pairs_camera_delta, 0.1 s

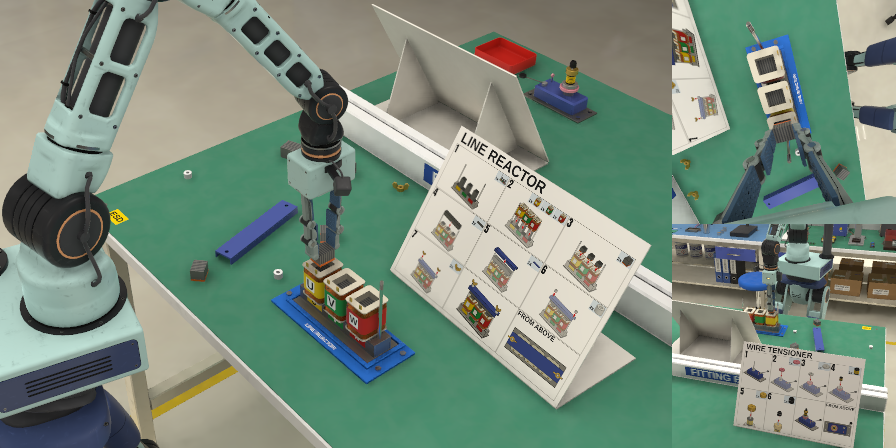R -23 29 1633, 0 79 61, -77 39 -50, 31. Base. Camera 1165, 0 -80 -61

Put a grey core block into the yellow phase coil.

position x=+0 y=+3 z=+3 rotation rx=-0.4 ry=+0.3 rz=-0.3 grip=-14
